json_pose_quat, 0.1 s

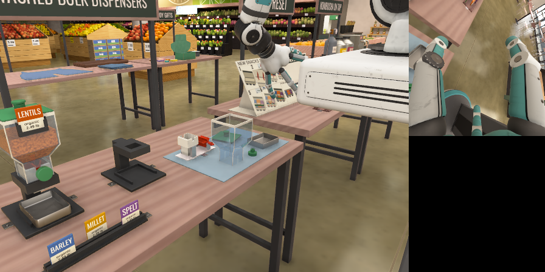R 425 -242 309, -18 -78 -60, -97 25 -4, 158, tips 0 -90 147, 85 -28 147, 53 73 147, -53 73 147, -85 -28 147. Base. Camera -86 694 480, 66 -66 -36, -71 -71 -1
{"arm": {"position": [0.425, -0.242, 0.309], "rotation": [0.343, 0.541, -0.713, 0.287], "gripper": 0.158, "thumb": [0.000, -0.090, 0.147], "index": [0.085, -0.028, 0.147], "middle": [0.053, 0.073, 0.147], "ring": [-0.053, 0.073, 0.147], "little": [-0.085, -0.028, 0.147]}, "base": [0.000, 0.000, 0.000]}

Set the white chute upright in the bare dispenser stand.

{"arm": {"position": [0.425, -0.242, 0.288], "rotation": [0.342, 0.541, -0.713, 0.287]}}
